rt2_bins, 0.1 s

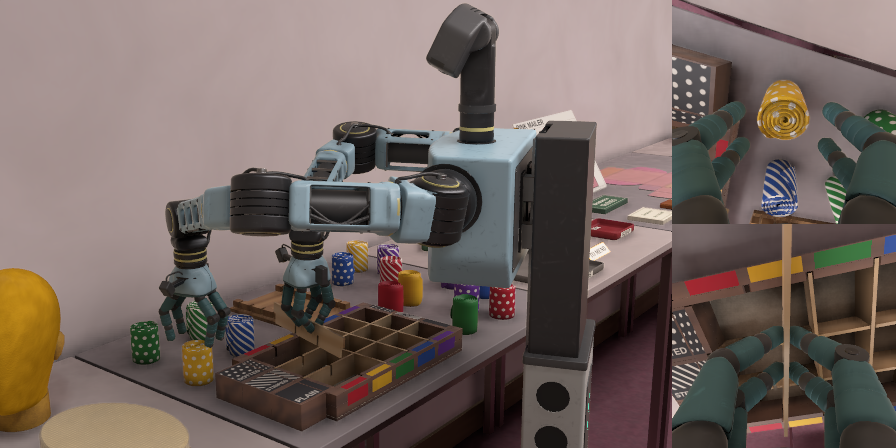R 348 98 923, 4 -4 -100, -52 -85 1, 0, tips 19 -5 131, 19 9 131, -19 9 130, -19 -6 130. L 533 195 916, 0 0 -100, 100 -9 0, 65, tips 19 41 131, 19 -41 131, -19 -41 131, -19 41 131. Base. Camera -239 1597 1536, 32 -91 -25, -94 -33 -2

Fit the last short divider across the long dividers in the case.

0 123 135 126 128 128 136 254 128 128 128 128 128 128 128 128 128 128 128 128 128 128 128 128 128 128 106 128 128 128 128 128 128 128 128 128 128 128 128 128 128 128
